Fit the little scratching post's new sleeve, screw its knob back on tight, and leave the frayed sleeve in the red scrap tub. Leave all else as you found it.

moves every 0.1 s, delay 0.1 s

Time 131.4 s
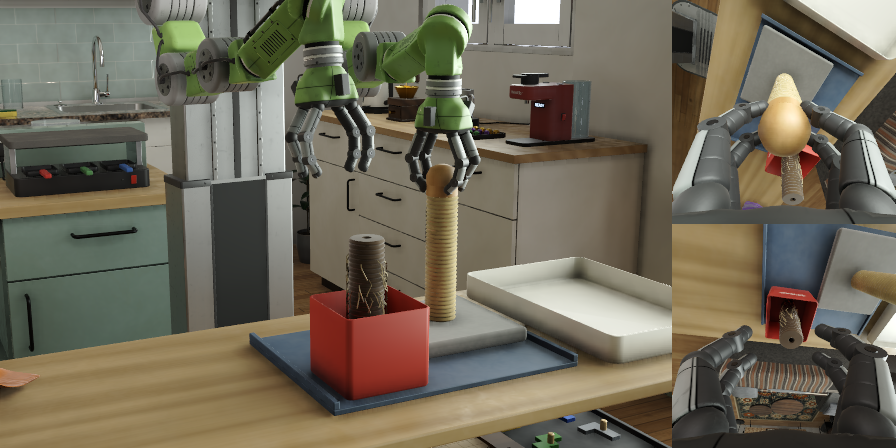C513 R499557602509599488582500557069t519457647i518543646m482542646r482457647e453522670 L545572642500600500570500429033t520524645i518476646m482476645r482525645e522521715

L500498501500552500500
L500498501500552500500i501543477m501541478r501459479
L500498501500551500500
L500498501500550500500
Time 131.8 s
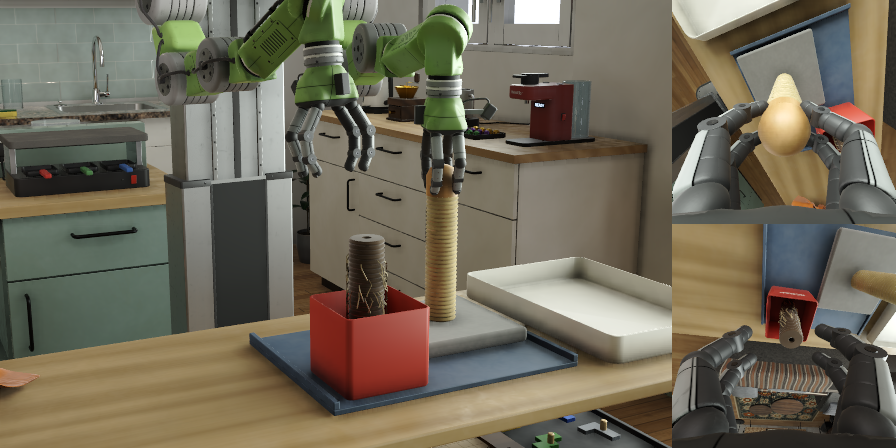C513 R499557602509599488582500557069t519457647i518543646m482542646r482457647e453522670 L546572642500600500501500400033t520524645i518476646m482476645r482525645e522517716

L500498501499545500500
L500498500499539500500i501543477m501541479r501459479
L500498500500531500500i501542477m501541478r501459479
L499498500500523500500i501542477m502541478r502459479
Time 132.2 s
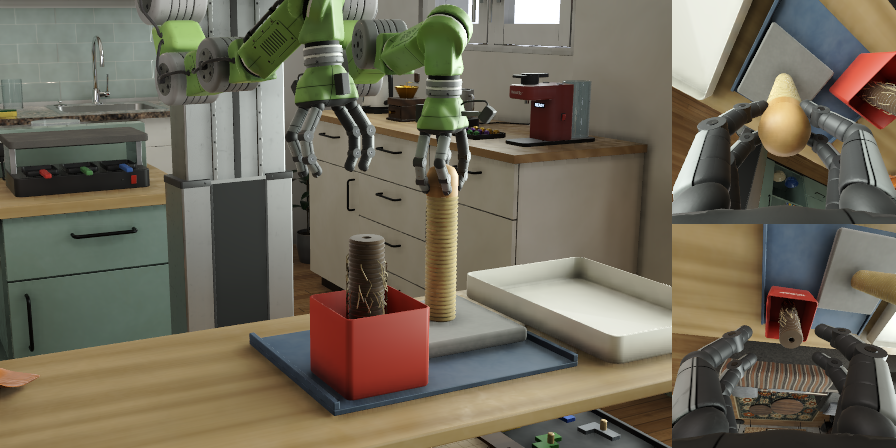C513 R499557602509599488582500557069t519457647i518543646m482542646r482457647e453522670 L546572642500600500444500417032t520524645i518476646m482476645r482525645e522515716

L499498500500514500500i502543477m502541478r502459479
Li502543477m502541478r502459479
Li502543477m502541478r502459479
Li502543477m502541478r502459479
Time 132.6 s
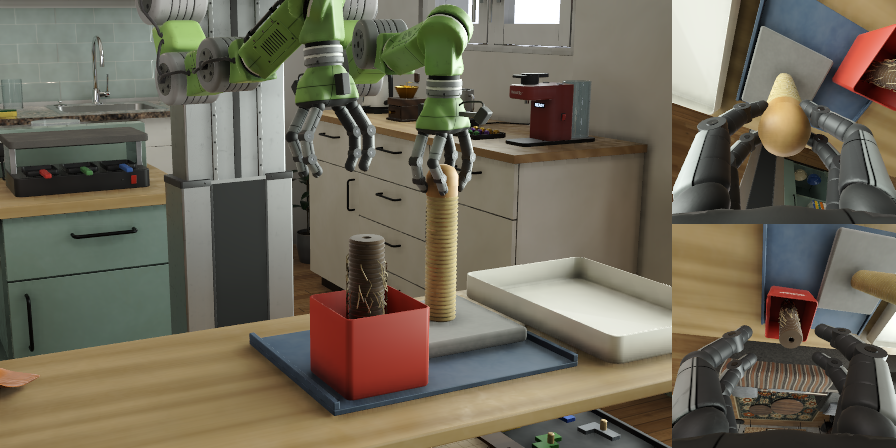C513 R500557602509599488582500557069t519457647i518543646m482542646r482457647e453522670 L546572642500600500432500427032t521524645i518476646m482476645r482525645e522515716

Lt498478491i502534485m502532486r502468486
Lt499492498i501513497m501512497r501488497e501502497
L499498500500503500500t500501500i500500501m500500501r500500501
Lt500501500i500499500m500499500r500501500e500505498
Lt499502499i500499499m500499499r500501499e500506498
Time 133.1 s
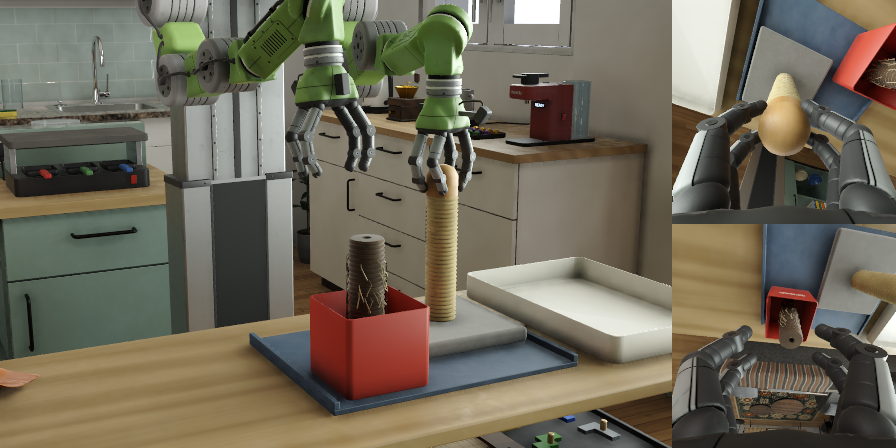C513 R499557602509599488582500557069t519457647i518543646m482542646r482457647e453523670 L546572642500600500431500428036t521525646i518473647m482474647r482527647e522516716

L500499501t499502500i500499499m500500499r500501499
L499498501t499506500i500495499m500496499r500505499
L499492501t499514501i500488500m500488500r500513500
L499484502t499518501i500484501m500481500r500518501
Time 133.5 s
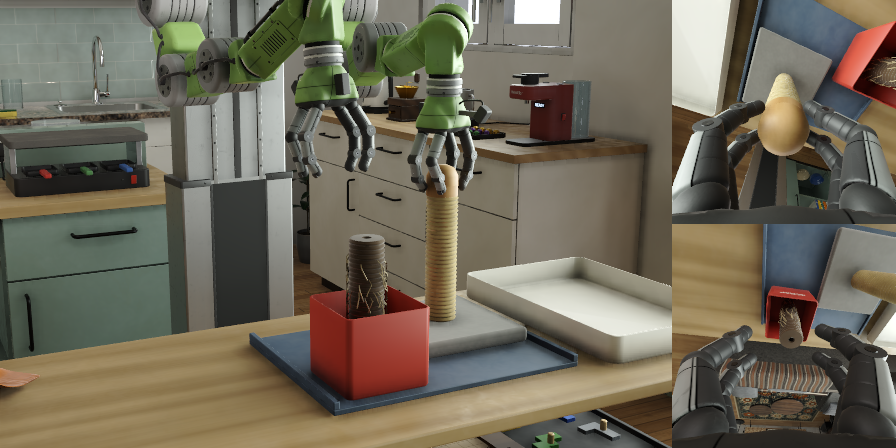C513 R499557602509599488582500557069t519457647i518543646m482542646r482457647e453523670 L546571642500600500430500429044t520530645i518470646m482470646r482530646e522517716

L501473503t499513501m500485501r500514501
L505465504500499500500m500493500r500507500
L514466508500496500500t499501500i500497500m500499500r500502500
L523475513500494500500
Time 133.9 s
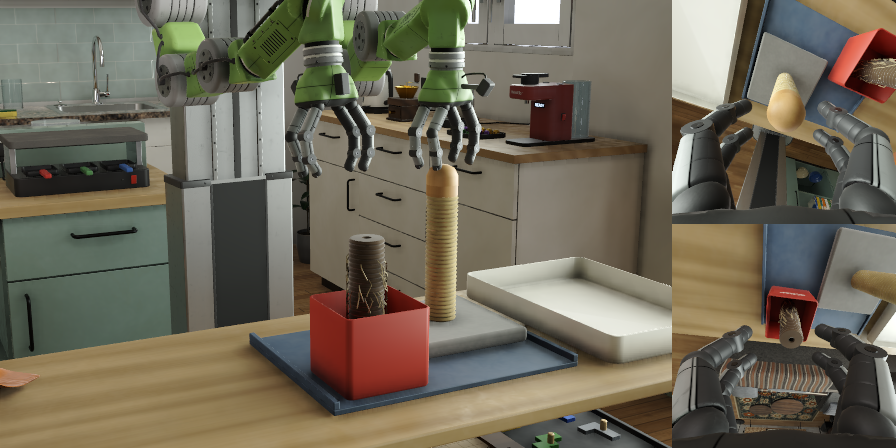C513 R499557602509599488582500557069t519457647i518543646m482542646r482457647e453523670 L547559643500600500431500428074t519545647i518456647m482454646r482545646e523511715

L534483518500492500500
L541489522500490500500
L543493522500489500500
L540494520501490500500
